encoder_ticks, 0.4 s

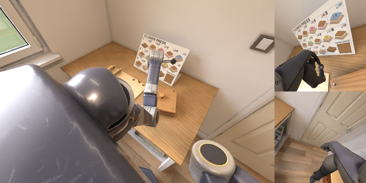R joints -46 68 81 127 -41 -98 -67, 421 -256 1054, 0 0 -100, 100 0 0, 96, tips 15 -12 123, 21 106 124, 4 106 125, -13 107 122, -28 104 102. L joints 18 39 27 79 -22 -77 5, 513 534 956, 0 0 -100, -61 -79 0, 9, tips 18 -30 107, 18 -62 108, 6 -45 64, -10 -42 57, -21 -41 52. Torso joints 650. Base. Head 58 50. Camera 75 67 1506, 34 54 -77, 85 -53 0
1519,2820,2965,3490,1584,932,1287,96,15,-12,123,21,106,124,4,106,125,-13,107,122,-28,104,102,2248,2493,2350,2947,1800,1172,2109,9,18,-30,107,18,-62,108,6,-45,64,-10,-42,57,-21,-41,52,650,0,0,2048,2706,2617

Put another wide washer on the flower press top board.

1519,2820,2966,3490,1584,932,1287,96,15,-12,123,21,106,124,4,106,125,-13,107,122,-28,104,102,2107,2467,2299,2960,1762,1150,2235,0,18,-33,105,19,-57,106,6,-45,64,-10,-41,58,-21,-41,52,650,0,0,2048,2706,2617
